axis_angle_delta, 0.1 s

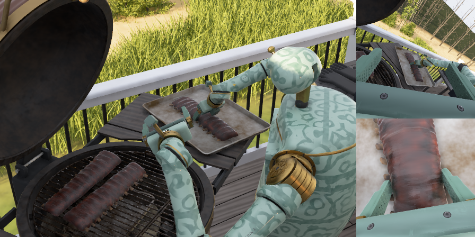R 450 -548 24, 43 -38 -82, -65 -76 1, 83. L 407 165 435, 38 -92 -8, -85 -38 37, 110. Camera 58 1274 1155, 23 -82 -52, -97 -26 -2

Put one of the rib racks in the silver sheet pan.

right position: 0.0 0.0 0.0; rotation: 0.35 0.94 0.00 0.5; gripper: 10.0
left position: 0.0 0.0 0.0; rotation: -0.68 -0.67 -0.31 0.1
